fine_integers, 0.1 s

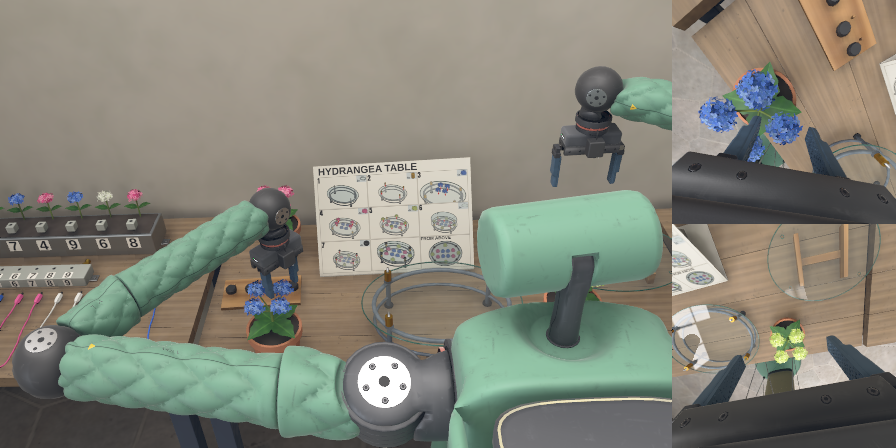R 632 -213 382, 0 0 -100, 0 -100 0, 110. L 539 456 203, 0 0 -100, 70 -72 0, 60. Camera -555 257 1168, 80 5 -59, 1 -100 -7
63166,-21314,38209,31389,-5,-29,11000,53899,45565,20331,29087,11837,-21,6034

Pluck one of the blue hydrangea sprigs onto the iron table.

63130,-21323,38223,31401,-7,-12,11000,53886,45482,19985,29084,11828,-3,6034
